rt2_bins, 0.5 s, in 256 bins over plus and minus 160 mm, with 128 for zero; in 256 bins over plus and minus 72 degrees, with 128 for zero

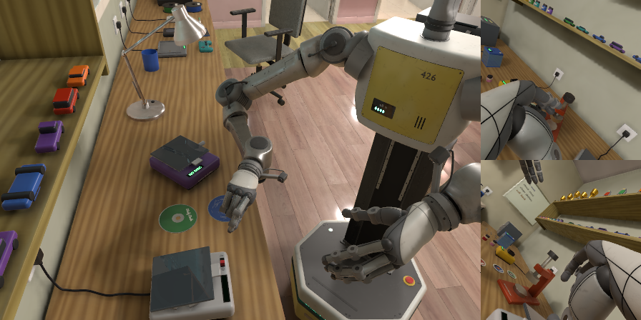R 637 -132 929, 69 22 -69, 59 38 72, 34, tips 14 17 129, 16 86 130, 7 47 80, -11 43 71. L 628 122 1114, 29 -83 -48, -94 -34 4, 104, tips 9 10 133, 25 -112 135, 7 -113 135, -11 -113 131. Camera 1035 274 1600, -56 -54 -63, -70 71 1

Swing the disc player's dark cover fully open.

0 157 157 93 145 140 105 178 129 128 124 128 128 124 128 127 130 128 128 130 128 129 128 128 128 128 0 128 128 128 128 128 128 128 128 128 128 128 128
